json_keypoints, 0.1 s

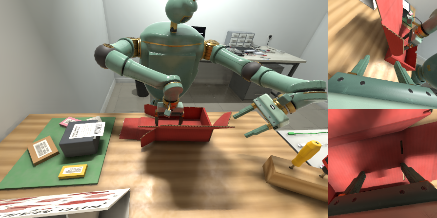R 521 -48 15, 1 0 -100, -4 -100 0, 99. L 676 194 150, -8 -72 -69, -96 -14 25, 70. Base. Camera 1044 -144 498, -80 11 -59, 9 99 5
{"right": {"points": [520.0, -47.6, 134.8, 523.7, 11.8, 14.8, 519.0, -107.3, 14.9]}, "left": {"points": [685.2, 280.3, 233.0, 632.6, 187.9, 161.5, 718.8, 200.1, 138.9]}, "base": [0.0, 0.0, 0.000]}

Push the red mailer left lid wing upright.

{"right": {"points": [519.5, -47.7, 123.4, 521.9, 12.2, 3.4, 518.5, -107.6, 3.4]}, "left": {"points": [692.2, 252.7, 231.3, 637.2, 161.7, 159.8, 723.6, 171.7, 137.1]}}
